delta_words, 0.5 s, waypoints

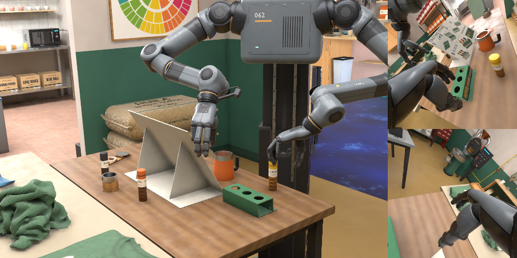R 30 421 1322, 0 100 2, -34 1 -94, 90, tips 17 -7 124, 28 100 124, 6 100 125, -13 40 67. L 280 491 1361, -13 99 3, 96 13 -26, 54, tips 17 -11 124, 27 -82 125, 6 -82 125, -13 -40 67. Base. Camera 1459, -1 26 96, 100 3 0

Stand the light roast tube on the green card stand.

R left 82 up 43 near 11 ccw 24 tipright 1 open 1t500500500i500499500m500500500r500500500 L left 7 up 2 away 50 tipnear 1 ccw 1 tipright 4 open 1t500501500i500500500m500499500r500501499 B500500500
